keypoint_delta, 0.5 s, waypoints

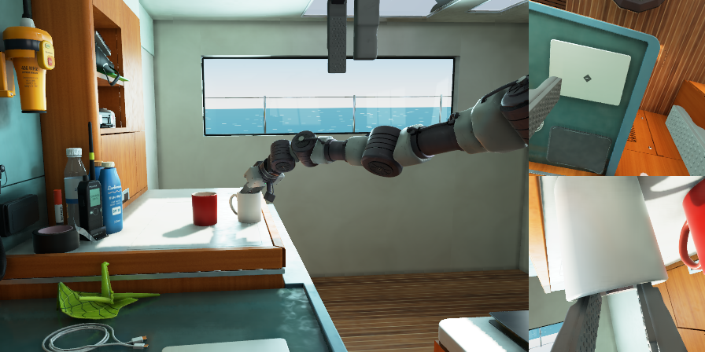R -55 224 1309, -47 58 67, -82 0 -57, 31. L 99 -75 491, 0 100 0, 8 0 -100, 104. Camera 1248, 0 13 99, 100 1 0

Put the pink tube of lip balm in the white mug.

R512460482501499500501499500 L500500500
